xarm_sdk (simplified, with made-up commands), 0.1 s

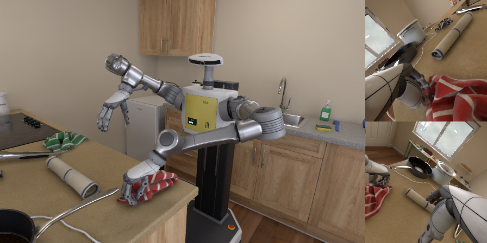R 627 -95 1114, 0 0 -100, 100 0 0, 104, tips 9 -10 133, 25 112 135, 7 113 135, -11 114 131. L 739 146 928, 6 -3 -100, -90 42 -7, 1, tips 18 -44 132, 25 -60 134, 7 -62 134, -11 -59 132. Base. Camera 1162 657 1400, -77 -58 -28, -61 79 4
right.set_servo_cartesian([626.5, -95.3, 1113.5, 180.0, -0.1, 90.0])
right.set_gripper_position(850)
right.move_thumb(8.7, -10.4, 132.9)
right.move_index(24.7, 112.3, 134.7)
right.move_middle(6.7, 113.0, 135.1)
right.move_ring(-11.3, 113.5, 130.9)
left.set_servo_cartesian([739.4, 146.3, 928.5, -176.2, -0.1, -115.0])
left.set_gripper_position(8)
left.move_thumb(17.6, -43.9, 132.4)
left.move_index(24.7, -60.4, 134.3)
left.move_middle(6.7, -61.9, 134.3)
left.move_ring(-11.0, -59.2, 131.6)
base.move(0.0, 0.0, 0.0)

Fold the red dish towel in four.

right.set_servo_cartesian([626.6, -95.4, 1113.5, 180.0, 0.0, 90.0])
right.move_thumb(8.6, -10.4, 133.1)
right.move_index(24.7, 112.2, 134.7)
right.move_middle(6.6, 112.8, 135.2)
right.move_ring(-11.2, 113.8, 131.0)
left.set_servo_cartesian([739.4, 146.1, 929.4, -176.2, -0.1, -115.0])
left.set_gripper_position(0)
left.move_thumb(17.4, -51.6, 129.6)
left.move_index(23.6, -54.4, 132.3)
left.move_middle(6.7, -59.9, 133.3)
left.move_ring(-11.0, -58.2, 131.6)
base.move(0.0, 0.2, 0.0)
